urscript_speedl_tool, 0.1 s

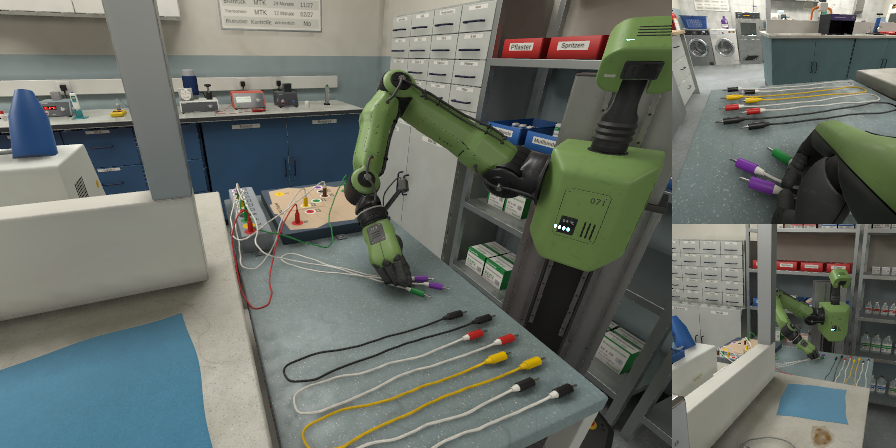R 152 413 566, 51 85 -9, -17 0 -99, 0, tips 17 39 106, 19 55 107, 6 43 69, -10 41 62. Base. Camera 411, 0 45 89, 100 -1 0

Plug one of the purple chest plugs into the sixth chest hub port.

speedl(in_tool([0.016, 0.006, -0.075, 0.01, 0.03, -0.06]), a=5)
rq_move(255)
set_thumb([0.000, 0.000, 0.000])
set_index([0.000, 0.000, 0.000])
set_middle([0.000, 0.000, 0.000])
set_ring([0.000, 0.000, 0.000])
set_base([0.000, 0.000, 0.00])
